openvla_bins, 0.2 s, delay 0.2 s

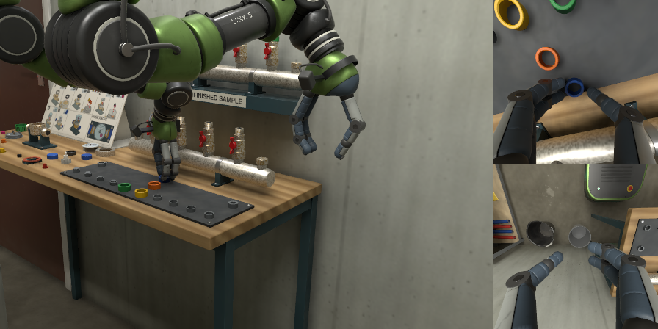R 129 -30 773, -4 96 27, -84 -18 51, 37, tips 0 -28 146, 12 27 147, -12 27 147. L -210 19 1185, -4 96 28, -51 -25 82, 33, tips 0 26 146, 12 -24 147, -12 -24 146. Base. Camera 375, 3 -96 -28

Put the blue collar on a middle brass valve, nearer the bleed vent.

128 128 128 128 128 128 75 128 128 128 128 128 128 128 128 128 128 128 128 128 128 128 67 128 128 128 128 128 128 128 128 128 128 128 128
